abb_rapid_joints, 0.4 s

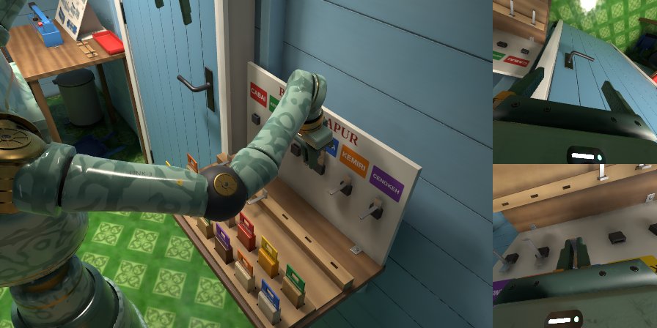R joints 74 31 -53 66 95 -114 62, 631 -283 192, 21 0 -98, 0 100 0, 9. L joints 131 25 -104 79 150 -122 102, 522 164 445, 18 14 -97, -16 98 11, 110. Torso joints 380. Base. Camera 98 -777 780, 44 63 -64, 82 -57 0
T_ROB_R: MoveAbsJ [73.9,30.6,-52.7,65.6,94.5,-114.4,62.2], vmax, fine, tool0;
T_ROB_R: g_MoveTo 8.8;
T_ROB_L: MoveAbsJ [131.3,24.6,-103.5,79.2,150.4,-122.2,101.9], vmax, fine, tool0;
T_ROB_L: g_MoveTo 110.0;
Set_torso [380.5];
Set_base [0.0,0.0,0.0];

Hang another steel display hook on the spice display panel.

T_ROB_R: MoveAbsJ [73.1,30.7,-52.7,65.9,93.7,-113.4,61.8], vmax, fine, tool0;
T_ROB_R: g_MoveTo 0.0;
Set_base [0.2,0.0,0.0];
